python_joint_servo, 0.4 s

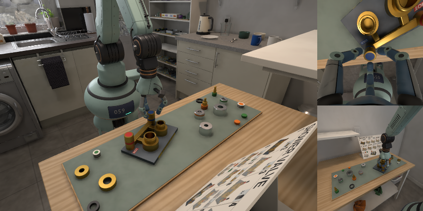R joints -6 8 127 -1 36 125, 351 40 85, 0 0 -100, -47 -88 0, 41, tips 0 -29 146, 25 14 147, -25 14 147. Torso joints 261. Base. Camera 901 -203 469, -77 39 -51, 46 89 -2
arm.servo_j([-0.107, 0.146, 2.209, -0.024, 0.633, 2.181])
arm.gripper.move(0.041)
arm.move_thumb(0.000, -0.029, 0.146)
arm.move_index(0.025, 0.014, 0.147)
arm.move_middle(-0.025, 0.014, 0.147)
torso.move(0.261)
base.move(0.000, 0.000, 0.000)

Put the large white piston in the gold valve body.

arm.servo_j([-0.274, 0.155, 2.117, -0.059, 0.725, 2.366])
arm.gripper.move(0.044)
arm.move_thumb(0.000, -0.030, 0.146)
arm.move_index(0.027, 0.015, 0.147)
arm.move_middle(-0.026, 0.015, 0.147)
